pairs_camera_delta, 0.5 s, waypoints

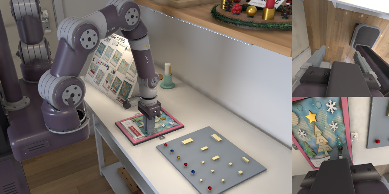R 14 128 1193, 2 87 48, 50 41 -77, 16. L -504 -109 1453, 3 88 48, 49 40 -77, 94. Base. Camera 1495, -3 -88 -48

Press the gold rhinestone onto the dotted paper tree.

R: position x=+0 y=-7 z=-4 rotation rx=+0.1 ry=+0.0 rz=+0.0 | L: position x=+0 y=+0 z=+0 | base forward=+0 left=+0 turn_left=+0.0
